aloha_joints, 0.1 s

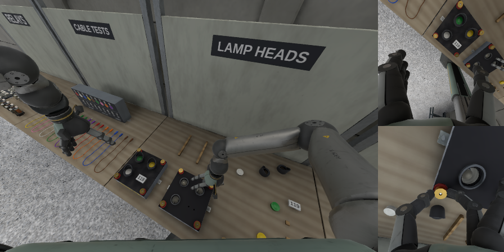R joints 76 31 -112 114 -68 -23 83, 373 -124 83, 0 0 -100, 4 100 0, 22, tips 0 -22 145, 23 103 129, 0 18 147, -23 102 129. L joints 149 63 -142 121 -81 22 -122, 425 381 390, -1 0 -100, 17 -98 0, 126, tips 0 76 145, 23 -74 147, 0 -74 147, -23 -74 147. Torso joints 924. Base. Camera 135 1 801, 69 -1 -73, -1 -100 0
[2.603, 1.099, -2.482, 2.105, -1.414, 0.381, -2.132, 1.00, 0.000, 0.076, 0.145, 0.023, -0.074, 0.147, 0.000, -0.074, 0.147, -0.023, -0.074, 0.147, 1.318, 0.536, -1.949, 1.985, -1.179, -0.401, 1.453, 0.18, 0.000, -0.022, 0.145, 0.023, 0.103, 0.129, 0.000, 0.018, 0.147, -0.023, 0.102, 0.129, 0.924, 0.000, 0.000, 0.000]

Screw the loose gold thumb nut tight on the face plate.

[2.603, 1.099, -2.482, 2.106, -1.415, 0.381, -2.132, 1.00, 0.000, 0.076, 0.145, 0.023, -0.074, 0.147, 0.000, -0.074, 0.147, -0.023, -0.074, 0.147, 1.309, 0.539, -1.939, 1.982, -1.186, -0.404, 1.518, 0.03, 0.000, 0.012, 0.126, 0.023, 0.097, 0.134, 0.000, -0.028, 0.114, -0.023, 0.096, 0.134, 0.924, 0.000, 0.000, 0.000]
